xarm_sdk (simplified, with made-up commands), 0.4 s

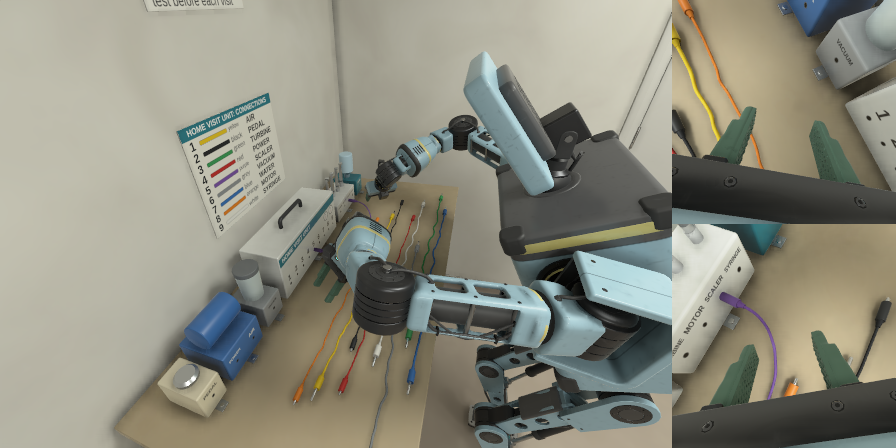R 603 -388 95, 39 -51 -77, -79 -61 1, 56. L 597 163 100, 43 44 -79, 78 -62 8, 56. Base. Camera 290 695 729, 35 -75 -56, -93 -37 -9
right.set_servo_cartesian([603.4, -388.4, 94.6, 179.6, -39.9, -52.2])
right.set_gripper_position(430)
left.set_servo_cartesian([597.1, 162.8, 100.4, 174.3, -37.9, 54.9])
left.set_gripper_position(436)
base.move(0.0, 0.0, 0.0)

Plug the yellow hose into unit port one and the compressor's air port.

right.set_servo_cartesian([579.2, -374.0, 90.5, 179.2, -39.7, -64.7])
left.set_servo_cartesian([572.3, 234.5, 94.8, 176.7, -38.9, 69.7])
base.move(-0.1, 0.0, 0.0)
